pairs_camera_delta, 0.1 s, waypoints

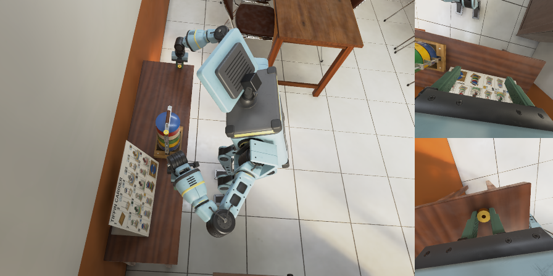R -197 -509 2034, -10 48 87, 99 8 7, 25. L -145 190 1382, -9 46 88, -4 89 -46, 100. Base. Camera 1586, 10 -47 -88

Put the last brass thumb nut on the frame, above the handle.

R: position x=+3 y=-1 z=-46 rotation rx=-0.1 ry=+0.5 rz=+0.6 grip=-7 | L: position x=+0 y=-1 z=-1 rotation rx=-0.8 ry=-0.4 rz=+0.1 | base forward=+0 left=+0 turn_left=+0.0
